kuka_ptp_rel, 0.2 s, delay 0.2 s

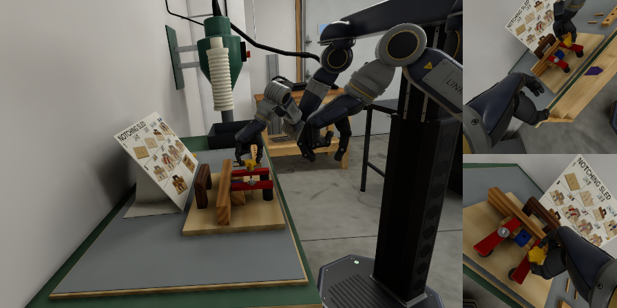R joints 35 31 -61 111 4 -97 42, 485 -149 120, 0 1 -100, 98 -20 0, 25, tips 15 19 124, 15 75 126, 6 44 69, -9 40 61, -21 40 54. L joints 51 51 -59 121 58 -95 6, 423 139 215, 0 0 -100, -77 64 0, 38, tips 15 -20 124, 24 -73 125, 7 -73 125, -10 -40 66, -21 -39 60. Torso joints 633. Base. Camera 775 545 417, -30 -90 -33, -93 35 -11

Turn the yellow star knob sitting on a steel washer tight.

R: PTP_REL {A1 4.22, A2 3.81, A3 0.90, A4 -4.47, A5 19.09, A6 3.93, A7 -24.22}
R: GRIP(31.3)
R: SET_middle({middle_x 0.0, middle_y -0.1, middle_z 1.5})
R: SET_ring({ring_x -1.0, ring_y -0.1, ring_z 1.5})
R: SET_little({little_x -0.9, little_y -0.3, little_z 1.7})
L: PTP_REL {A1 0.02, A2 -0.05, A3 -0.04, A4 0.01, A5 -0.05, A6 0.02, A7 -0.03}
L: GRIP(38.7)
